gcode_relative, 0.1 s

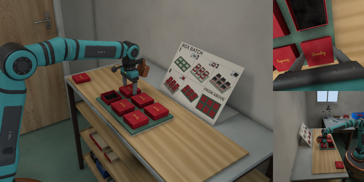R 747 267 59, 0 0 -100, -24 97 0, 88. Camera 348 -932 780, 30 81 -50, 94 -34 0

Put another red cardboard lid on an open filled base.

G91 G1 X0.3 Y0.1 Z-0.3 A0.0 B0.0 C0.0 S92.9
